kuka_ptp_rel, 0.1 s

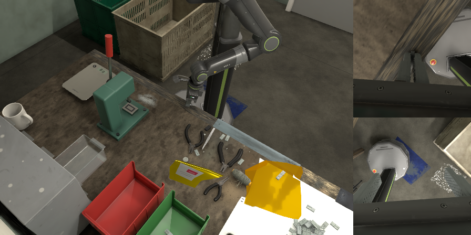R joints -10 145 140 125 -43 37, 310 -319 450, 0 0 -100, 0 -100 0, 110. L joints -45 12 115 17 -61 -22, 136 315 12, 17 -4 -98, -25 -97 0, 5. Torso joints 830. Camera 335 1152 1004, -11 -60 -79, -99 14 2

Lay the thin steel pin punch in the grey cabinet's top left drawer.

L: GRIP(0.0)
